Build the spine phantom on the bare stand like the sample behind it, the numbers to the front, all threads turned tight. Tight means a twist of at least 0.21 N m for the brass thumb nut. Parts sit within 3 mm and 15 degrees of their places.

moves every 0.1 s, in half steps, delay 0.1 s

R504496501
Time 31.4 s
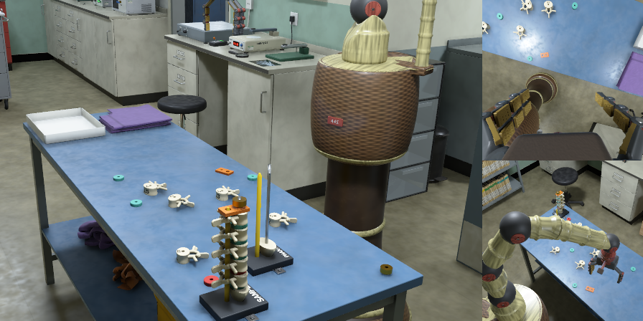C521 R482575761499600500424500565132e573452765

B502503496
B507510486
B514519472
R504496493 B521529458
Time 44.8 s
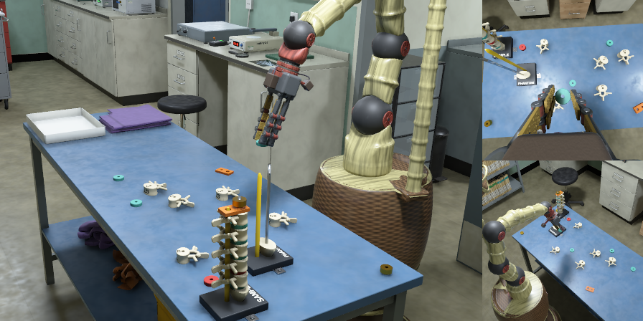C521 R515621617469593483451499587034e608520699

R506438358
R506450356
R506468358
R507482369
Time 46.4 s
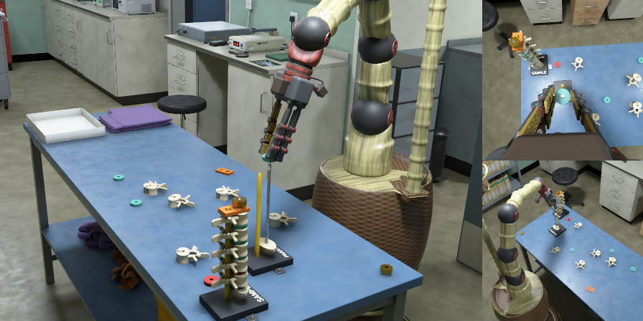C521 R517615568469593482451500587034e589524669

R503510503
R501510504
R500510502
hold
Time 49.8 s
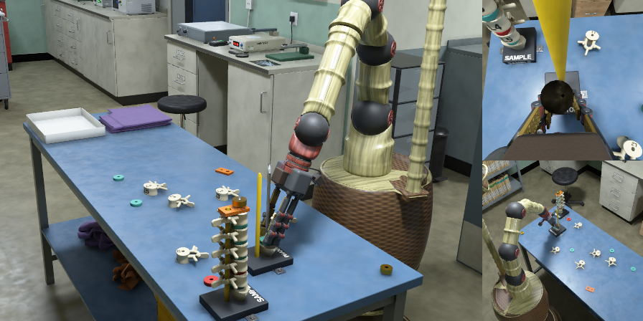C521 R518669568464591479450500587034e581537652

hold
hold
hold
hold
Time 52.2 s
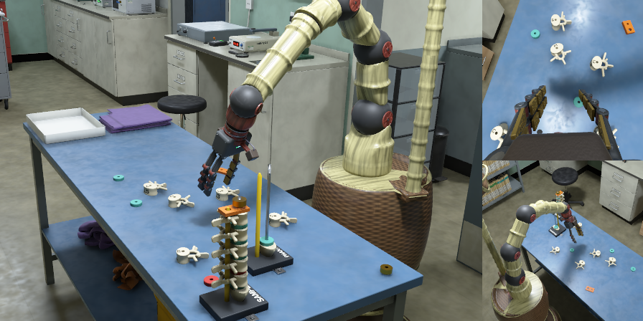C521 R482658622475592530576500565072e567537662

R416492578500578502500
R418494576500576502500
R419492573500576502500
R419492573500576502500
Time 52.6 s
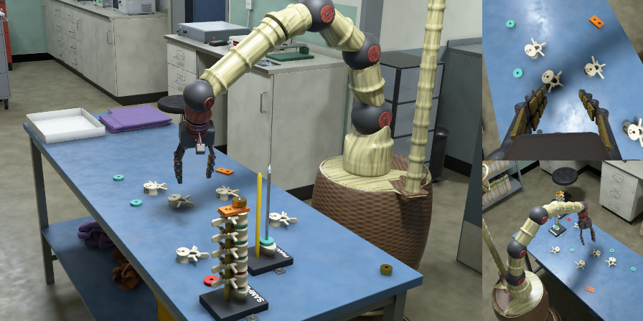C521 R465657637494592538599500517072e551545661

R419492573500576502500
R419494573500574502500
R419494573500574502500
R412492579500570502500
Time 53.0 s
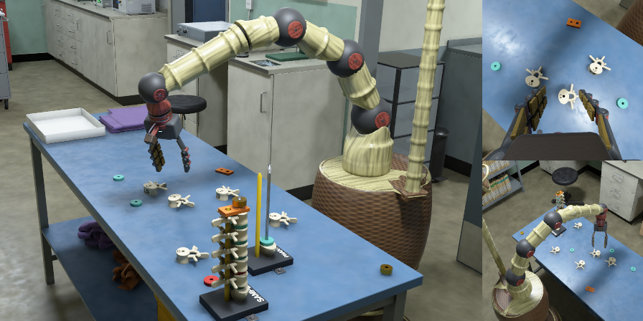C521 R448656651514592536594500465072e533556665

R407496583500564502500
R416524576500544502500
R433556562500524502500
R465574535
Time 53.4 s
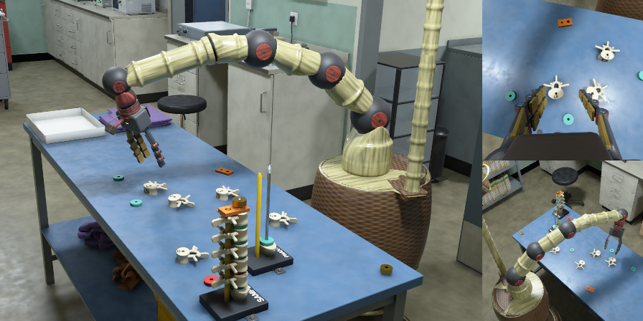C521 R430659666527592528573500431072e514572673

R489572515500502502500
R506566501
R508558500
R509552502
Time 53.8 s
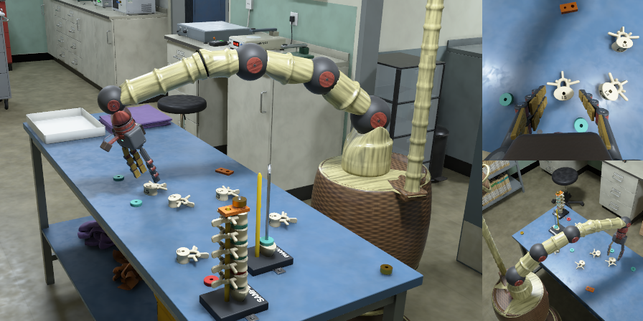C521 R427674669527592527571500429072e508582675

R507544502
R505526503
hold
hold
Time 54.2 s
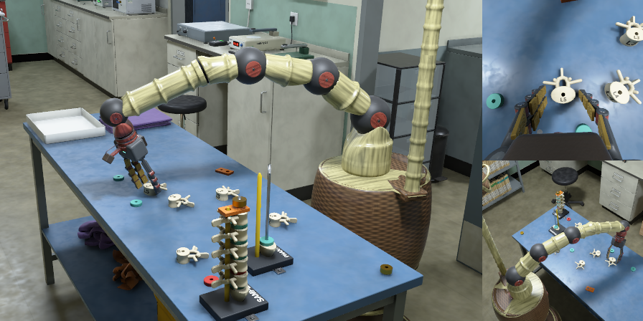C521 R428682670527592528571500430073e508585674

hold
hold
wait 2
R504498499
hold
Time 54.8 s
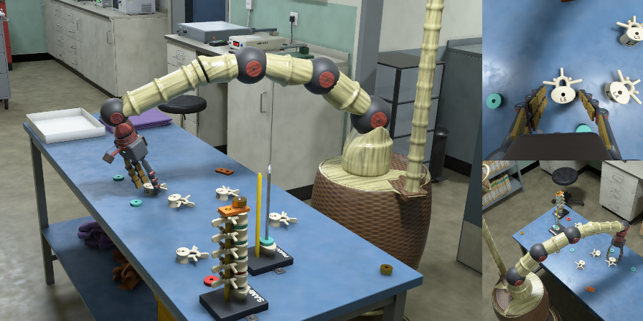C521 R428681670527592528571500430072e508585674

hold
hold
R502496501500500500467
hold
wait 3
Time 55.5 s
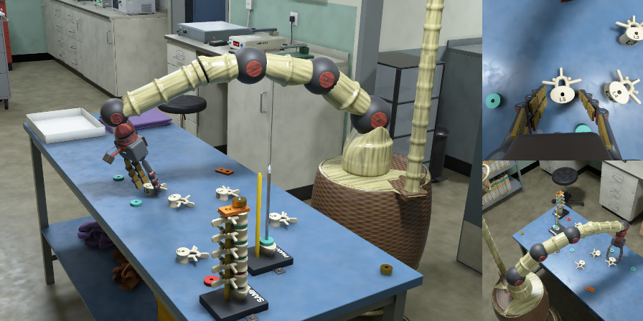C521 R428682669527592528571500430072e508585674

hold
hold
hold
hold
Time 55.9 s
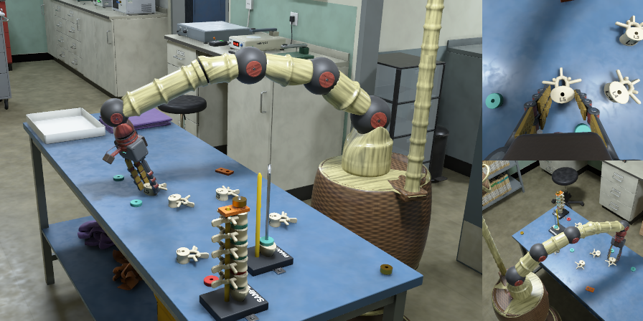C521 R428682669527592528571500430052e508585674

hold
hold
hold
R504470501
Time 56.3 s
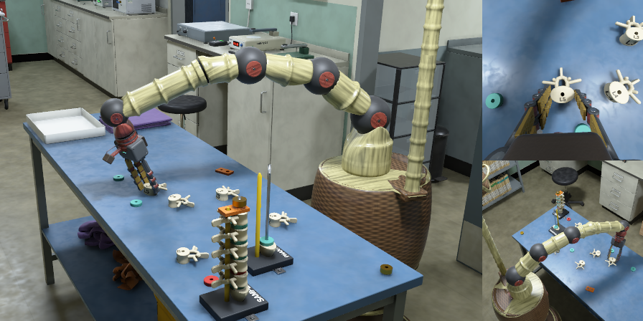C521 R428682669527592528571500430051e508585674

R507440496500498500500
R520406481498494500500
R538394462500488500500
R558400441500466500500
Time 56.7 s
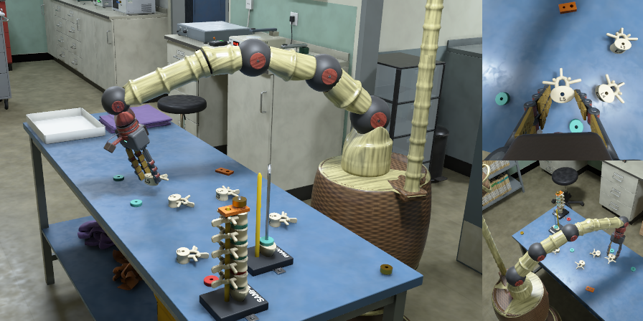C521 R430670667526592528573500432052e511579674

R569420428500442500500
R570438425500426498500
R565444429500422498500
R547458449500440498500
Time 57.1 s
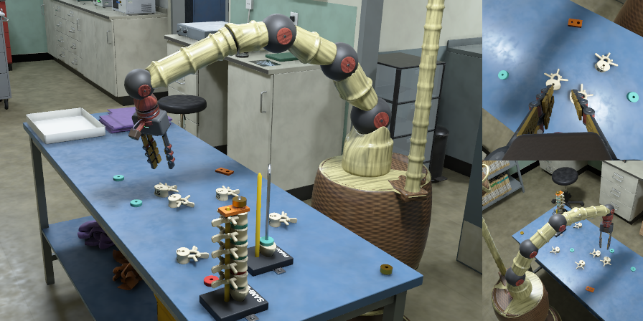C521 R443654653512592536594501466039e526560667

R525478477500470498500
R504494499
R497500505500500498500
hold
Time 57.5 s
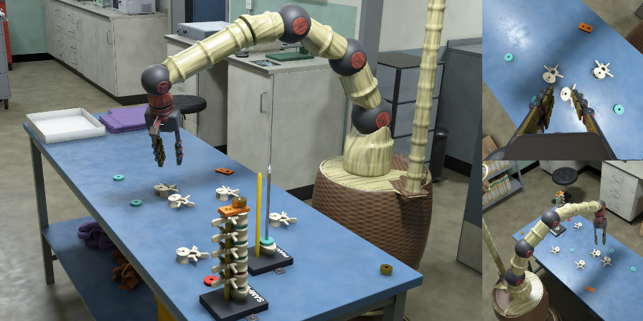C521 R448651648505592538599500486039e535553664

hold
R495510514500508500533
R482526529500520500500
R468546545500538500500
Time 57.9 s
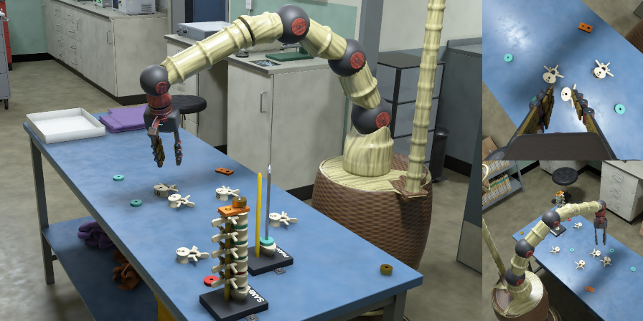C521 R447652649507592538599500483039e534554664

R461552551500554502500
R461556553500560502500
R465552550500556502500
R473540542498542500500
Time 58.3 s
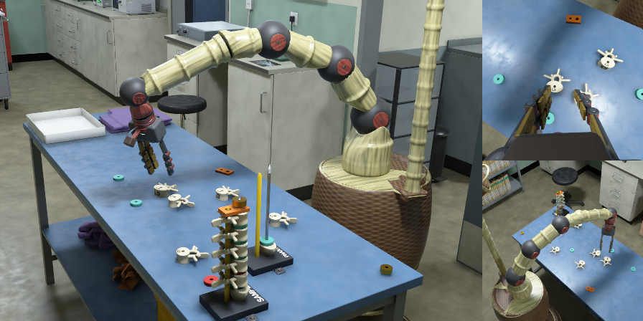C521 R439663658520592534586500450055e522565668

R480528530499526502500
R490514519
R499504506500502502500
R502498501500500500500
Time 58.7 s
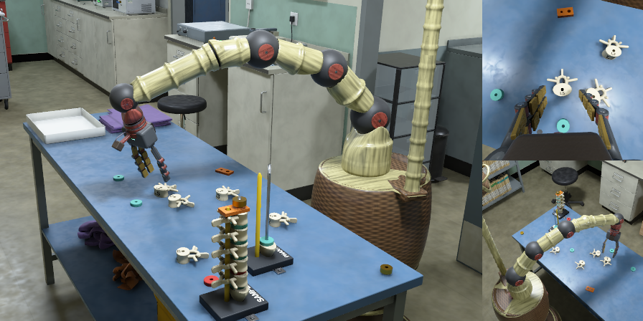C521 R435669663524592529577500436072e516572671

hold
hold
R503512505
R506528509500502500500
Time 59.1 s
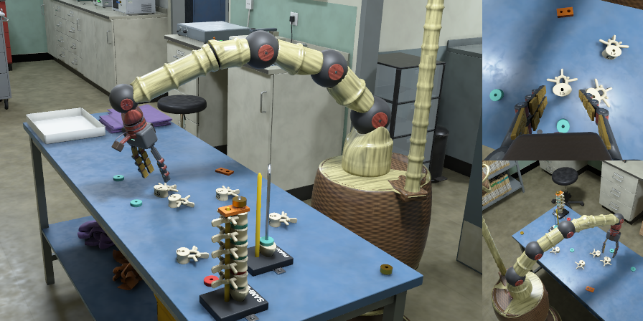C521 R435669663525592529577500436072e515573671

R509542512500504500500
R507544513500504500500
R507540511500504500500
R506532509
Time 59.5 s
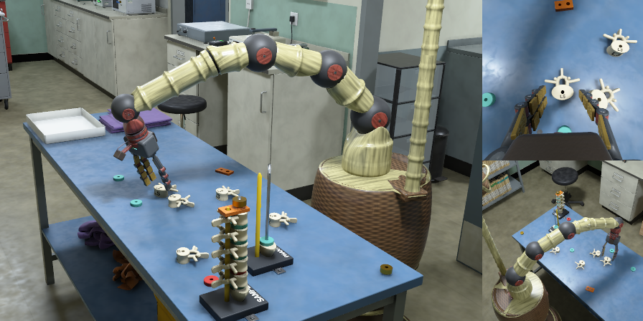C521 R436678665526592529575500434072e514575672

R506518507
hold
R502498501
hold
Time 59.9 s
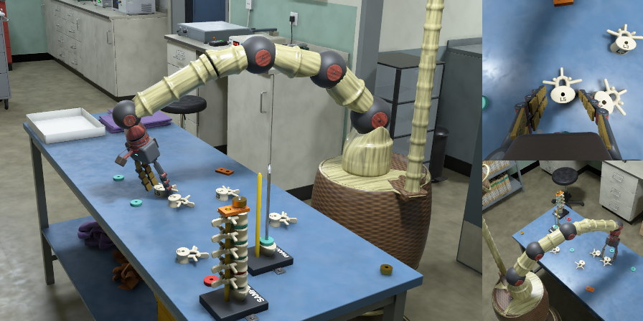C521 R437681666526592529575500434073e513577672

hold
R502496501498500500467
hold
hold
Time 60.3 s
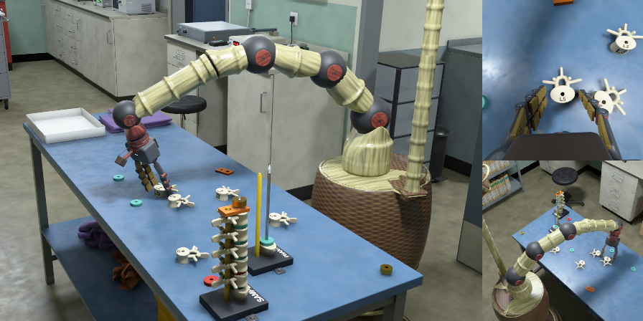C521 R437682666526592528575500434072e513577672

R500496502
hold
hold
hold
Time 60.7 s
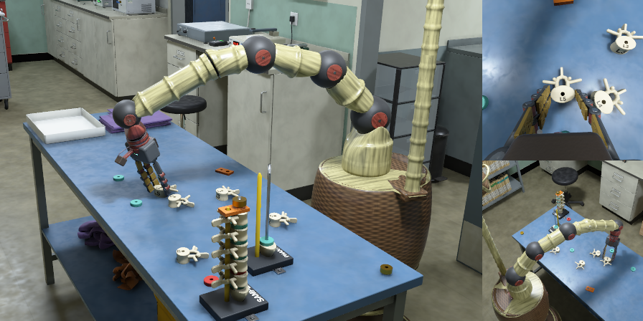C521 R437681666526592528575500434052e513577673

hold
hold
hold
hold
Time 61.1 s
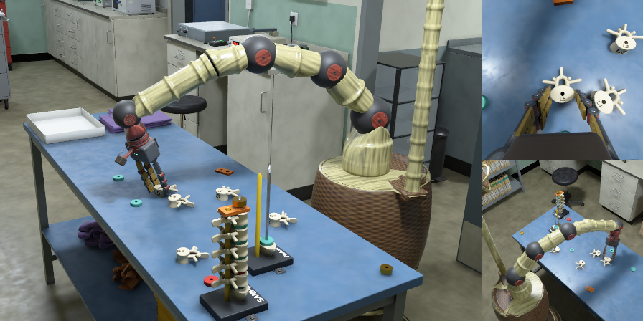C521 R437681666526592528575500434051e513577673

hold
R504470501
R507440496
R518406481500496502500
R536396462500488500500
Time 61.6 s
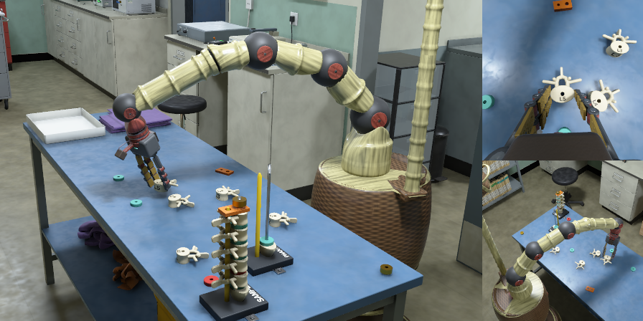C521 R437674665525593528575500434051e515574673

R552402442500466500500
R559418432500444498500
R561436431501428498500
R556444435500424498500
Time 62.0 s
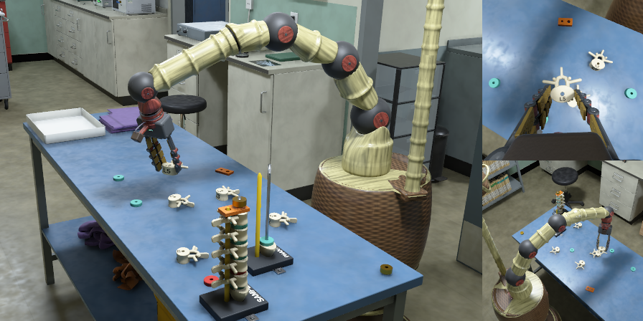C521 R447657653516593534590500457051e527559668

R555448437500422498500
R553448440498424499500
R553448440498424500500
R553448440500424500500
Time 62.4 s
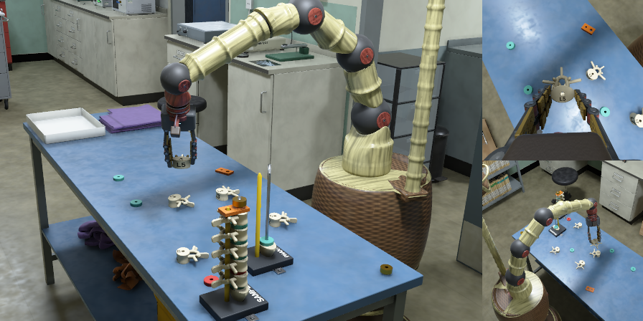C521 R458647640496593538600500510051e545547664

R555448437500424498500
R555448437500424498500
R553450438500424498500
R553448438500422498500
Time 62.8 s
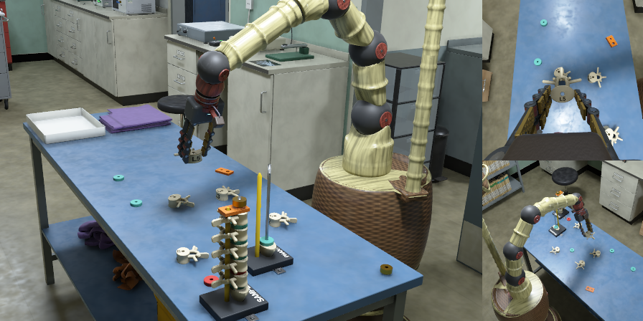C521 R469637627477592531580500559051e562536665

R554448435498422499500
R554448435498424499500
R555448437500424498500
R555448437500424498500
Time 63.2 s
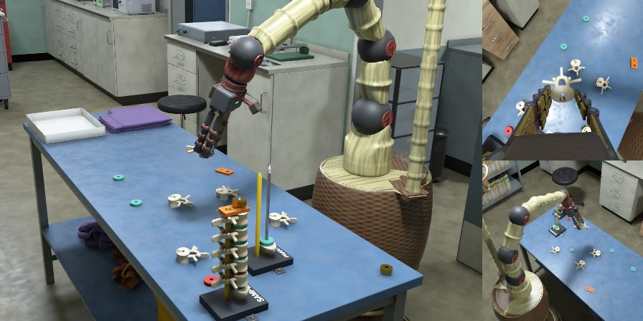C521 R480627614464592515539500592051e576529671

R555448437500422498500
R556448435500422498500
R558448432500424498500
R562448427497426497500
